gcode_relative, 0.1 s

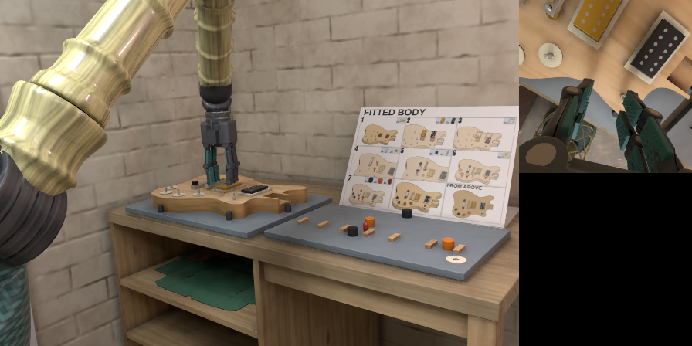R 764 -74 1000, 1 1 -100, 11 -99 -1, 42. Camera -277 -815 1257, 84 51 -20, 50 -86 -6

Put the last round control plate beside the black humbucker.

G91 G1 X-4.6 Y-22.8 Z-0.5 A-0.4 B0.1 C-0.1 S45.4
